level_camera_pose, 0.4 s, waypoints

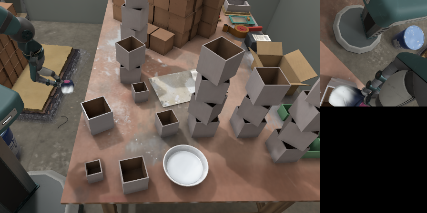R -337 649 673, 67 73 14, -74 68 -3, 0, tips 12 36 124, 23 45 124, 5 49 126. Base. Camera 1709, 6 74 67, 100 -8 0
R416662418567573514426568497000t500500500i500500500m500500500 B500500500

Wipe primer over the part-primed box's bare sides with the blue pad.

R416653420569572513427569504000t505517494i496492497m500493496
